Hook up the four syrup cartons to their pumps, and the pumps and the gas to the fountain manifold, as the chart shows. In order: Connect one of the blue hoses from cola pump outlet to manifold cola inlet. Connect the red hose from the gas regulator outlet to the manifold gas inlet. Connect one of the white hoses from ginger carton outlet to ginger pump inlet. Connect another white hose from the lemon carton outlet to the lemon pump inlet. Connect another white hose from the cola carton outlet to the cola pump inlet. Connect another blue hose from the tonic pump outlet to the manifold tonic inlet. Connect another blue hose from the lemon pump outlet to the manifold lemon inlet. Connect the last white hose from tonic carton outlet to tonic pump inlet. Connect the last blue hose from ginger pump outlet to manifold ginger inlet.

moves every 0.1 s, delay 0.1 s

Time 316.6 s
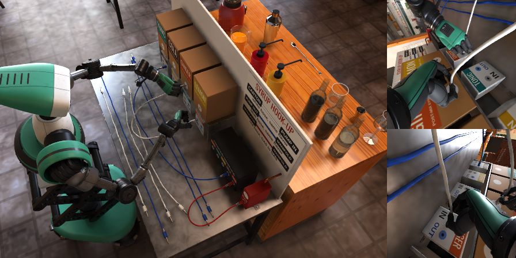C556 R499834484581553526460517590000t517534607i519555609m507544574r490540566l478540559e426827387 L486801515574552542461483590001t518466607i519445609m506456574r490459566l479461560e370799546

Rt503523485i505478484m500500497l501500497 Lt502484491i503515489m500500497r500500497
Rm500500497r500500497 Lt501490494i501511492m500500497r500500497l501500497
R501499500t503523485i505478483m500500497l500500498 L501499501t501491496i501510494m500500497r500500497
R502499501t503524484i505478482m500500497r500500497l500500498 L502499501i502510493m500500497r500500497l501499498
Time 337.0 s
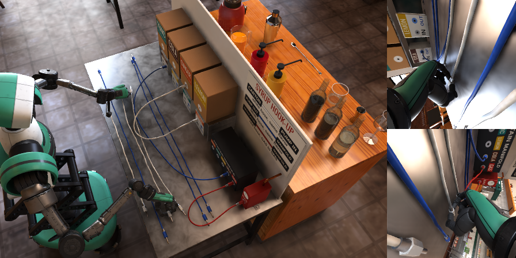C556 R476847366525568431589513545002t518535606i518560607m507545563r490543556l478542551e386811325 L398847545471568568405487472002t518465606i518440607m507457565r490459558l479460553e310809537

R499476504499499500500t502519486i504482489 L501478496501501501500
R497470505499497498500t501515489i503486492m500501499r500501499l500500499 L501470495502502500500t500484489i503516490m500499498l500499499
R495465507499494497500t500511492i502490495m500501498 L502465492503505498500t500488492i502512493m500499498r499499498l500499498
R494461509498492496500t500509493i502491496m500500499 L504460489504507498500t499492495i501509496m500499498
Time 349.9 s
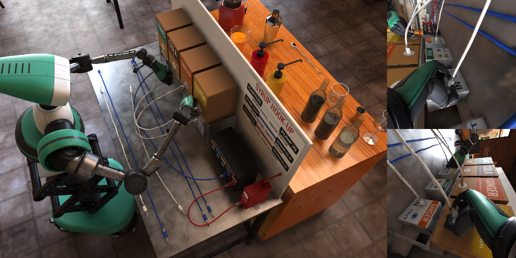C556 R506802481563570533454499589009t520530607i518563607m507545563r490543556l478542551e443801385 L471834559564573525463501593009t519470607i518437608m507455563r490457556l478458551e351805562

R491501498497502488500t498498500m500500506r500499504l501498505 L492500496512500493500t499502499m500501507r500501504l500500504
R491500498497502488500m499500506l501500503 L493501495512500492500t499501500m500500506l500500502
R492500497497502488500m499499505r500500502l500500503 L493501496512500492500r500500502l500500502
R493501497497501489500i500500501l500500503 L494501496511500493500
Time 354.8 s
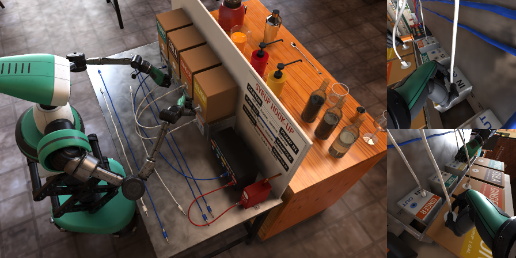C556 R505800480582552526461517590000t519535607i519555609m506545563r490543556l478542551e441803380 L470833558574552542461483590000t521465607i519445608m507455563r490457556l478458551e344804564

Rt498493498i498512498m500499507r500499506l501498505 Lt496507500i499489500m500501507r500501506l501502507
Rt498490500i498514499r500499505l501498507 Lt496509500i499487500r500502508
Rt499490501i498513500m500500502 L499499500t497512502i498487501m500500502r500501505
Ri499505500m500500505r500500502 Lt499505500i499495500m499500505l500500502
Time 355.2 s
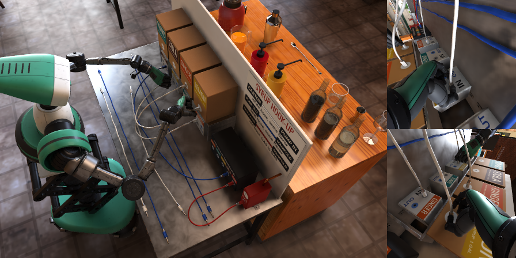C556 R505801480582552525461517590012t517528606i517566607m506544570r490541562l479539558e440803380 L470834558574553542461482590011t518471607i518434608m507456570r490459564l479461558e343804564

Rt500499500m500500504r500500502 Lr500500501l500500502
Ri500499500r500500502 Li500502500r500500501
Rt500501500r500500502 Lm500500501
R501499500 L501499500
Rr500499501
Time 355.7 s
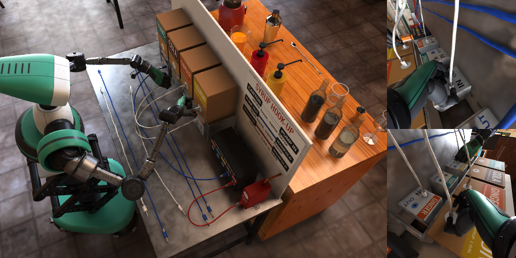C556 R505801480582552525461518590016t517525606i517569607m506544574r490541565l479539560e440803380 L470834558574553542461482590016t517475606i517431608m506457574r490460566l479461560e343804564

R500498500r500499501 L500498500
R499495500 L499496500
R498492499 L498492499
R494488497500501501500 L494485497500499500500
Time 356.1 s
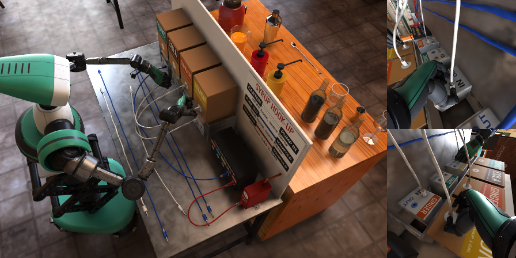C556 R505800480582552525461518590015t517526606i517569607m506544574r490540566l479539560e441802380 L470833558574553542461482590015t517475606i517432608m506457574r490460566l479461560e343804564

R489484495501502502500 L491478496499499500500
R481482492503506503500 L486469494498497500500
R474484488504511506500 L482460492497495500500
R469485486505513508500 L479455490495493501500
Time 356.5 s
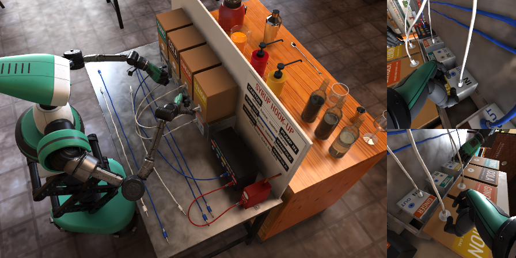C556 R500794478581554523464514592015t517526606i517569607m506544574r490540566l479539560e441801378 L466824557573553543459484590015t517475606i517432608m506457574r490460566l479461560e340801566

R468485486506514508500 L479453490493492501500
R471487487506513508500 L479453491492490501500
R476490489505511507500 L479453491491488501500
R486494493502507504500 L479453491491488502500
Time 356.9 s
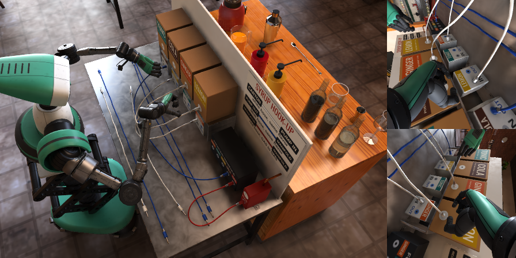C556 R486788471578562513482503598015t517526606i517569607m506544574r490540566l479539560e439801374 L456804553567558547448491585015t517475606i517432608m506457574r490460566l479461560e334794569

L481456492492489502500
L488473496495493501500
R500500501500500500500 L496491499
hold
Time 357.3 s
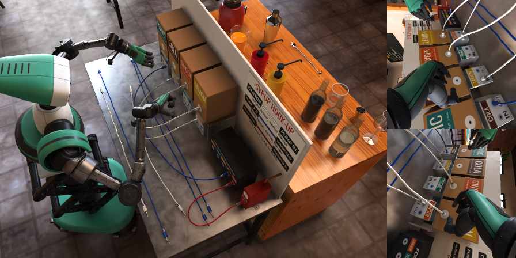C556 R483787469576564509488500599015t517526606i517569607m506544574r490540566l479539560e439801374 L448787549558564550436499577015t517475606i517432608m506457574r490460566l479461560e334788571

hold
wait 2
L500499499
hold
hold
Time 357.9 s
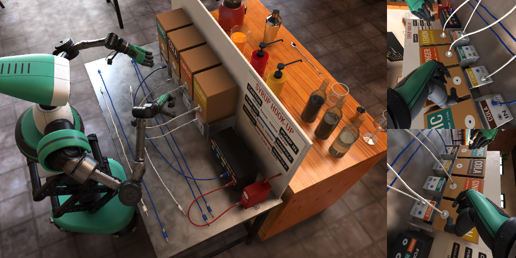C556 R483787470576564509488500599015t517526606i517569607m506544574r490540566l479539560e439801374 L448787549558564549436499576015t517475606i517432608m506457574r490460566l479461560e334788571

R499499499 L500499500
hold
hold
B497500500
B486499500
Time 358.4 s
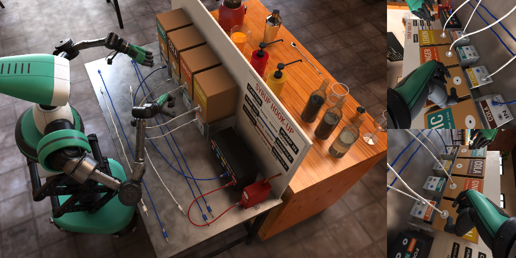C556 R482787469576564509488500599015t517526606i517569607m506544574r490540566l479539560e439801374 L448787549558564549436499577015t517475606i517432608m506457574r490460566l479461560e334788571

B471499500
B457498501
R493495497 B448497501
B445497501
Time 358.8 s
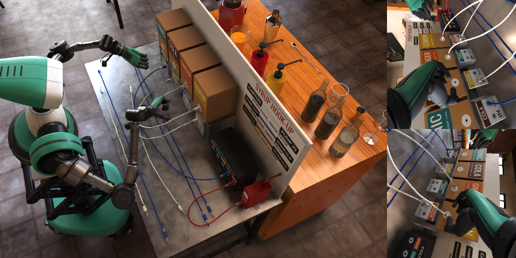C556 R473787465576565509488500599015t517526606i517569607m506544574r490540566l479539560e429801369 L439787545558565549436499576015t517475606i517432608m506457574r490460566l479461560e324788566

B446498500
B451498500
B461498500
B475499501
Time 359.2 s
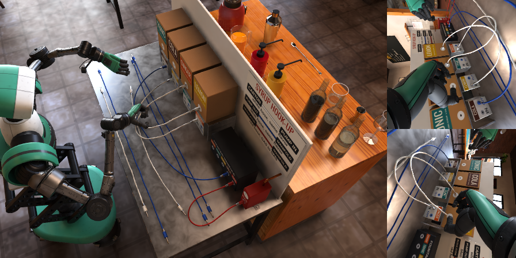C556 R451787454576564509488500599015t517526606i517569607m506544574r490540566l479539560e408801358 L416787534558564550435499576015t517475606i517432608m506457574r490460566l479461560e303788555

hold
hold
hold
L501500500
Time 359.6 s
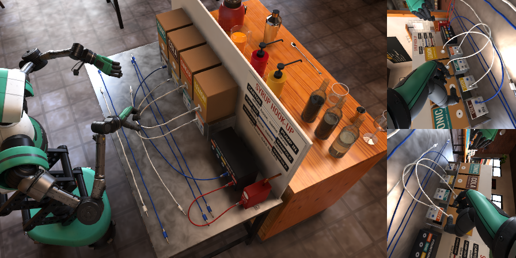C556 R445786451576564510488500599015t517526606i517569607m506544574r490540566l479539560e403801356 L410786531558564550435500576015t517475606i517432608m506457574r490460566l479461560e297788553

hold
hold
hold
hold
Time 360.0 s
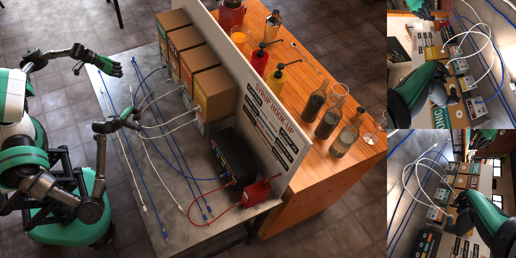C556 R445786451576564510488500599015t517526606i517569607m506544574r490540566l479539560e403801356 L411786531558564550435500576015t517475606i517432608m506457574r490460566l479461560e297788552

hold
hold
R507506485500508500500t500503500i500497500 L500508502500495500500t500497500i500503500
R516513470500515501500t500502500i500498500 L501517506500489500500t500498499i500503499
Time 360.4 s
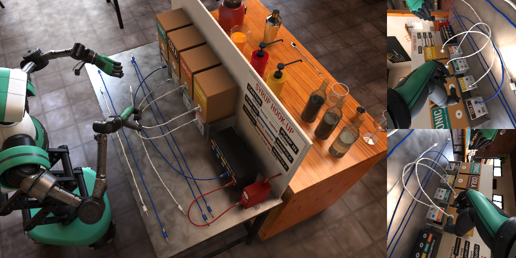C556 R446787452576564509488500599015t517526606i517569607m506544574r490540566l479539560e403801356 L411787531558565550435499576015t517475606i517432608m506457574r490460566l479461560e297788553

R520517465501518501500t501509497i502492497m500500498r500501498l500501498 L502520507499487500500t501491497i502509496m500500498r500500498l500500498
R520516465501518500500t500501500i500499500m500500501r500501500l500501500 L502520507499487500500t500498500i500502500m500499500r499500500l500501500
R519516466500518500500t501506498i501493498m500500499r500500499l500500499 L501520507500487500500t501495499i501505499m500500499r500500499l500500499
R520516466500518501500t500497502i499501502m500500501r500499501l500500501 L501520507500487500500t500503501i499497502m500500501r500500501l500500501
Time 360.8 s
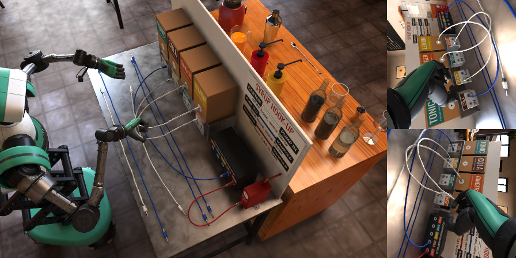C556 R454793437575565491512499599006t518532605i518563606m506544573r490541565l479539558e398802347 L412795535548565558423500564006t518469605i518438606m506457573r490460565l479461559e298791552

R520516465500518501500t500501500i500497500 L502519507500487500500t500502501m500500501
R520516465500518500500t499497502i499503502r500500501 L502520507499488501500
R520516465500519500500 L502520508499488500500
R520516465500519501500 L502520508500487500500
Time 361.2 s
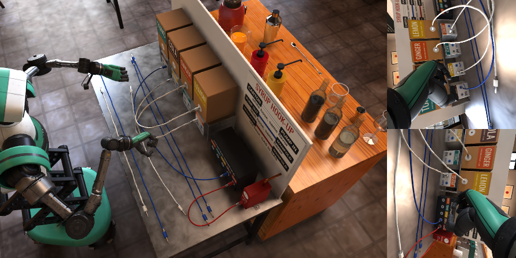C556 R463801421570566472538499592007t518531606i518562607m506544574r490540566l479539559e394802341 L412804538536566566412500548010t517471606i518436607m506456574r490460566l478461560e300796550

R520516466500518501500t500499500i500501500 L501521508500487501500
R521516465500518501500 L502520508500487500500
R521516465500517500500 L502520507500487500500
R520518465499516500500 L502520508500487500500
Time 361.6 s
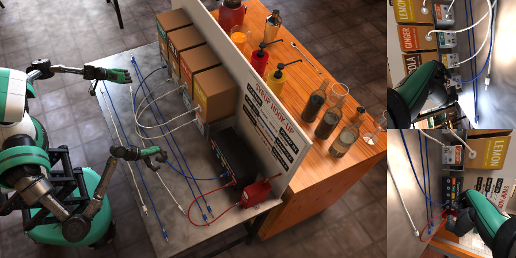C556 R471808405558568455562499578009t517530607i518565608m506544574r490540566l479539559e391802338 L412813542522567571404501530010t517471606i518435607m506456574r490460566l478461560e304802547

R520520465499515500500 L502520508500487500500
R520523465500513500500 L502519508499487501500
R520526465500510500500 L502519508499488501500
R520529464500508500500 L502519508500488500500
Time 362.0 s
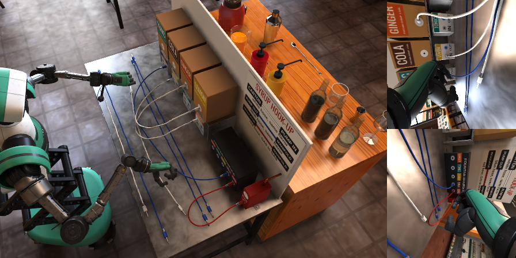C556 R480817389546568443578499562009t517530606i518565608m506544574r490540566l479539559e389803336 L413822546508568573400500510010t517471606i518435607m506456574r490460566l478461560e308807544

R520529464500506500500 L502520508500487500500
R518528467500505500500 L502519507500488500500
R510518479500503500500 L501511505500493500500
R503506493
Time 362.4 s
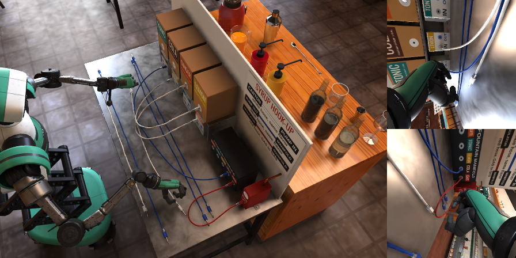C556 R488830374539568438584500554010t517530606i518565608m506544574r490540566l479539559e386804334 L413830550494568573400500491010t517471606i518435607m506456574r490460566l478461560e313811540

hold
hold
L500500500
hold
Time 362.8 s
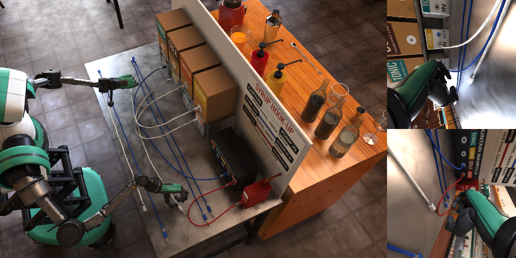C556 R489831372539568438585500553010t517530606i518565608m506544574r490540566l479539559e386804334 L413831550492568573401500489010t517471606i518435607m506456574r490460566l478461560e313812539

R500505500500499500500 L500507500500499500500
R500515501500497500500 L499519502500497500500
R500522501500495500500 L499526502500496500500
R500523501500495500500 L500526501500497501500e500505496
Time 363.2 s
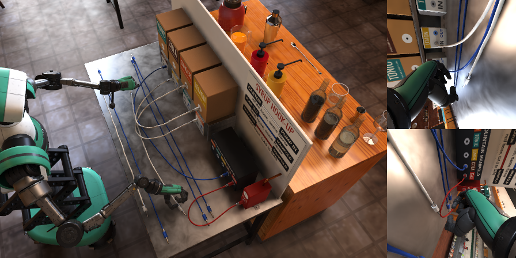C556 R489836372541568439583500556010t517530606i518565608m506544574r490540566l479539559e385804334 L413837551490568572401500486010t517471606i518435607m506456574r490460566l478461560e313813538

R500520500500497500500 L499522501
R500517500500498500500 L497516500
R499512499 L494510499
R496507497 L491504499
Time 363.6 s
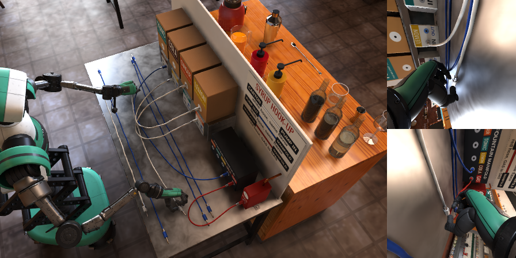C556 R490844372543568441580500559010t517530606i518565608m506544574r490540566l479539559e384806333 L412845551488568572401499485010t517471606i518435607m506456574r490460566l478461560e313815537

R495504496 L489501498
R495502496499500502500 L488500498500500501500
R497502498497500505500 L491501499500500504500
R499503500495500507500 L496504499499500507500
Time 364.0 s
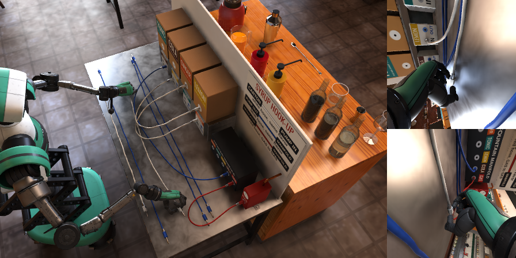C556 R488846371542568440580503559010t517530606i518565608m506544574r490540566l479539559e382806332 L407846550488568572401498485010t517471606i518435608m506456574r490460566l478461560e309815538

R500505501495500506500 L499506499498500508500
R500507500496500505500 L500507500499499508500
R500506500498500503500 L500508500499500506500i500500501
hold
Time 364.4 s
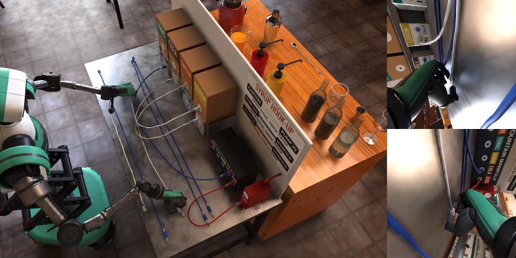C556 R488847371537567436580512559009t517530606i518565607m506544574r490540566l479539559e385806335 L407847550480567571402488484010t517471606i518436607m506456574r490460566l478461560e311815537

hold
Rt500503500i500498501 Lt500497500i500501502
Rt500505500i500496501 Lt500495500i500504501
hold
Ri500495500 Li500504501
